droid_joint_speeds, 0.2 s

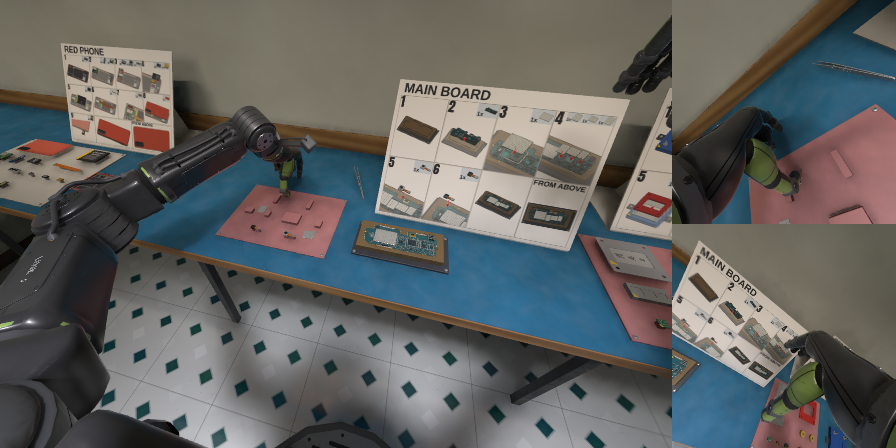R joints 113 43 -67 81 -102 101 -144, 533 -254 326, 0 0 -100, 100 0 0, 96, tips 15 -12 123, 21 106 124, 4 106 125, -13 107 122, -28 104 102. L joints 75 47 -67 81 58 -69 35, 628 291 26, 0 0 -100, -100 -2 0, 47, tips 15 -5 120, 14 -92 123, 6 -44 74, -10 -40 66, -21 -39 60. Torso joints 229. Base. Head 16 44. Camera 101 23 442, 69 20 -70, 27 -96 0

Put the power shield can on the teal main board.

[0.00, 0.00, 0.00, 0.00, 0.00, 0.00, 0.00, 0.00, 0.000, 0.000, 0.000, 0.000, 0.000, 0.000, 0.000, 0.000, 0.000, 0.000, 0.000, 0.000, 0.000, 0.000, 0.000, 0.01, 0.00, 0.00, 0.00, 0.01, -0.01, 0.00, 0.22, 0.006, 0.060, -0.013, 0.001, -0.025, -0.002, 0.000, 0.000, 0.000, 0.000, 0.000, 0.000, 0.000, 0.000, 0.000, 0.000, 0.000, 0.000, 0.00, 0.00, 0.00]
